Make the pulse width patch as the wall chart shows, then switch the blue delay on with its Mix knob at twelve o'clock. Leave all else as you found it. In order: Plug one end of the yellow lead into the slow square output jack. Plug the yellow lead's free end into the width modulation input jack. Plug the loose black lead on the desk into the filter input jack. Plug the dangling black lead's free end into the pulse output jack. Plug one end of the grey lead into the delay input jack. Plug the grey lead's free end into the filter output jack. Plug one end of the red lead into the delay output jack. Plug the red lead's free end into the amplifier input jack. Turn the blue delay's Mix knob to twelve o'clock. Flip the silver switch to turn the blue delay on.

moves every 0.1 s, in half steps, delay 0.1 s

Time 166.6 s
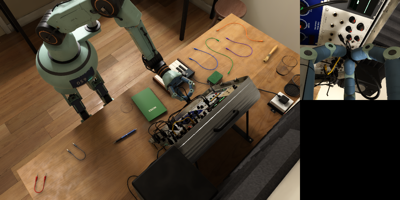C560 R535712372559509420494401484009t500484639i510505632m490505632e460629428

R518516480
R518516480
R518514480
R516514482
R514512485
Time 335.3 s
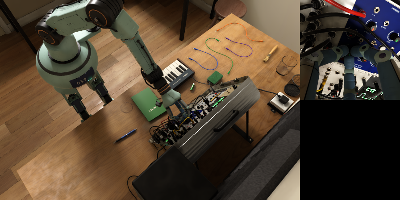C560 R532737362556550434579491561005t500489645i508506645m490504645e457629418

Rt500509496
Rm514494492
Ri489492493
hold
hold
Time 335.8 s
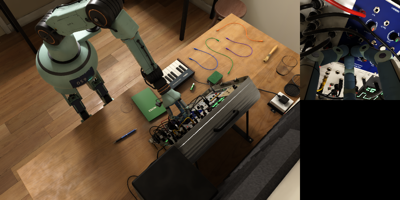C560 R532737362556550434579491561005t500489645i508506645m490504645e457629418

R500502500507508490500
R500502500519518476500
R500502500528524468500
R500502500530526467500t500511494i486491491m516492490
R500502500523520475500t500513493i484491489m517490489
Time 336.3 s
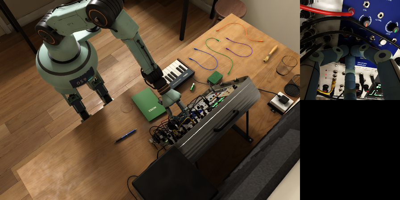C560 R532737362556550434583464544005t500489645i509504645m491506645e457629418

R500502500511508489500t500514492i482490488m519488487
R500502500503502497500
Rt500514492
hold
R500502500506506493500
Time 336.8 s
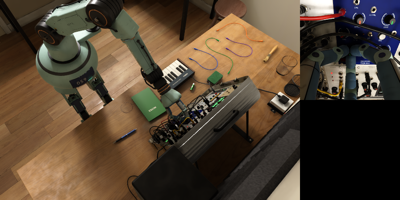C560 R532736362556550434582458538004t500489645i509504645m492506645e457629418

R500502500516514482500
R499502502524520473500
R499502502526522472500
R499502502519516478500
R499502502509508490500
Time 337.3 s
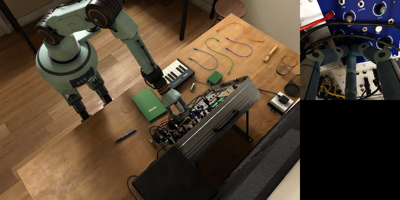C560 R532736362557550435575437517004t500489645i510503645m494507645e457629418

hold
hold
R500500500500500500500
hold
hold
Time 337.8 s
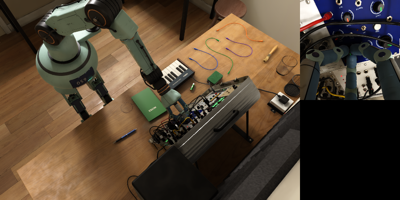C560 R532736362558551436575436517004t500489645i510503645m494507645e456629417

hold
R500500500500500500500
hold
hold
hold
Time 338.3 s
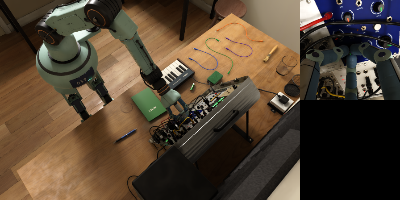C560 R532736362558551436575437518004t500489645i510503645m494507645e456629417

Ri480492487
Rt500512494i483494490m513489491
Rt500503498i493499496m503495497
Rt500496501i502504501m494500501
Rt500494501i504506501m492502502
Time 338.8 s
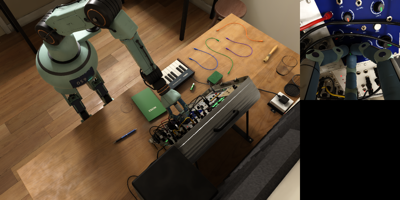C560 R532736362558551436575437518007t500488645i511503645m493507645e456629417

Rt500494501i504506502m491502502
Rt500494501i503505501
Ri503505501m498501500
Rt500495501
Ri503506502
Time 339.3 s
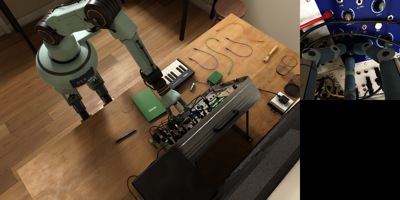C560 R532736361558551436575437518016t500483646i514506645m485509646e456629417

Ri504506502
R498502506500502500500i504506503
R497502510498502501500t500496502i504507503
R497502512492498508500
R494500513488494513500i504507503
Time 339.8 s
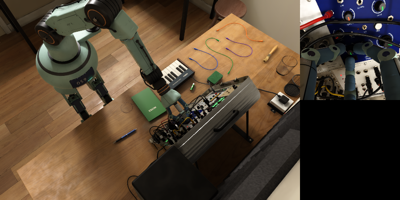C560 R532736362557550435577439521018t500482647i514508646m485509646e456629418

R492496514485490517500t500497501
R490494514482486520500t500498500
R490492514484488518500i501501500
R488490513487490515500t500501499i498497498
R486488515t500502499i497496498
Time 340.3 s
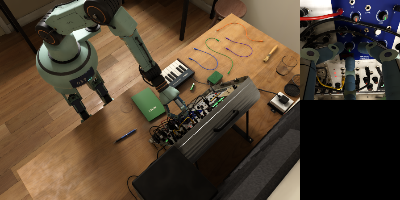C560 R529734365557550434582456537023t500480647i517513648m485509646e455626420

R485486517t500503499
R487490517506506493500i499498499
R491494516512512487500
R491494518521518477500i500499500
R488494521529524469500
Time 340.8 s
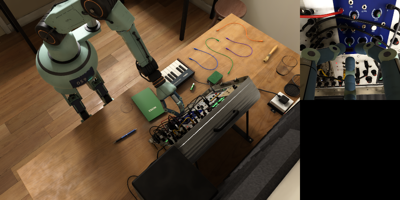C560 R526732370556550434580446527019t500483646i515509646m485509646e453622422

R489498526536532468500
R497506524541536474500
R501512525546536477500
R502514523546536477500
R500512521543534479500
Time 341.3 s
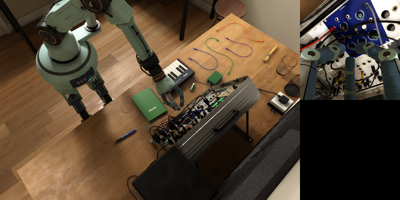C560 R525734377549561438564426478019t500483646i515509647m485509646e452619426

R500512521543532481500
R501508517533526484500
R501506511522516489500
R500504506512508495500
hold
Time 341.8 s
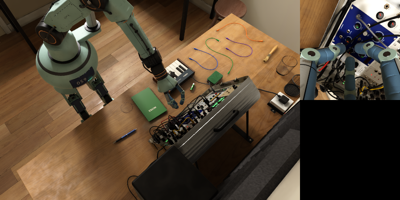C560 R525736381546571446546429447019t500483646i515509647m485509646e451618426

R500500500500500500500
hold
R500500500500500500500
Rt500505500i499500501m500500502
Rt500518499i496500502m502498503
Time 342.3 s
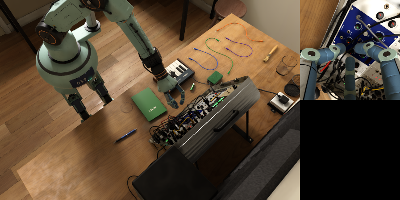C560 R525736381546571446546429446018t500484646i515509647m485509647e451618426

Rt500537493i500503507m499500508
Rt500541487i499504508m499500508
Rt500533484i498502505m501499504
Rt500518488i496499501m505496500
Rt500509493i497499500m502498500
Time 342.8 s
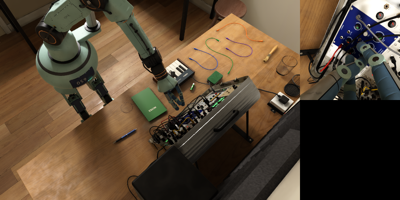C560 R525736381546571446546429446028t500530632i513512655m485508655e451618426

Rt500501499i498499499m501499499
Rt500495504i497496491m503499491
Rt500477514i496494472m503499472
Rt500470515i505499458m498502459
Rt500474512i510503464m493505466
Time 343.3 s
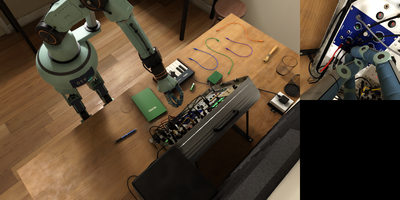C560 R525736381546571446546429446013t500522637i510504634m490504633e451618426

Rt500480510
Rt500489505i502503492m498504489
Rt500496501i502501496m498502495
hold
R508510494
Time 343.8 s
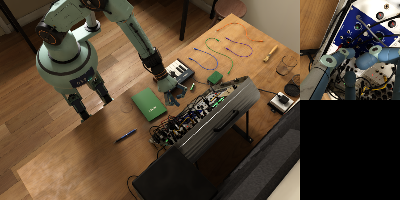C560 R525736381546571446546429446009t500501647i516509609m484510609e451618426

R519522485
R527530476
R527532476
R525526478
R519518483
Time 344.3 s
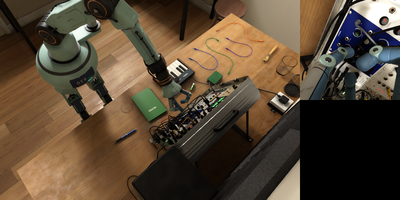C560 R531743376546571446546429446009t500500647i517509608m484510608e457626423

R514514485
R512512487
R512506487
R510502488
R507496490
